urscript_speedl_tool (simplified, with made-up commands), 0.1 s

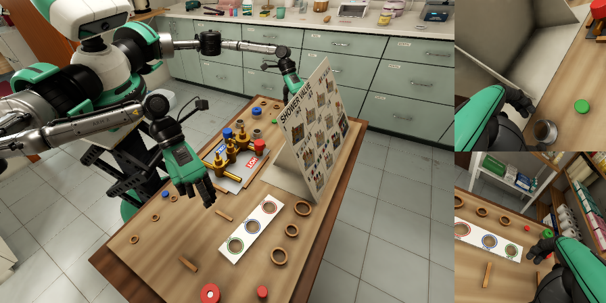R -105 441 329, 0 100 1, 56 1 -83, 69, tips 15 4 124, 24 88 126, 7 88 125, -10 39 65, -21 38 58. L 229 536 812, 0 100 0, -42 0 91, 47, tips 15 -15 124, 23 -77 125, 6 -78 125, -10 -40 66, -21 -39 59. Base. Camera 604, -6 69 72, 100 8 0

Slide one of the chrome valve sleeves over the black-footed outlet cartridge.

right: speedl(in_tool([-0.125, 0.102, 0.079, -0.01, -0.06, -0.47]), a=5)
right: rq_move(71)
right: set_thumb([0.000, 0.000, 0.000])
right: set_index([0.000, 0.000, 0.000])
right: set_middle([0.000, 0.000, 0.000])
right: set_ring([0.001, 0.001, 0.009])
right: set_little([0.000, 0.000, 0.000])
left: speedl(in_tool([0.000, 0.000, 0.000, 0.00, 0.00, 0.00]), a=5)
left: rq_move(130)
left: set_thumb([0.000, 0.000, 0.000])
left: set_index([0.000, 0.000, 0.000])
left: set_middle([0.000, 0.000, 0.000])
left: set_ring([0.000, 0.000, 0.000])
left: set_little([0.000, 0.000, 0.000])
set_base([0.000, 0.000, 0.00])
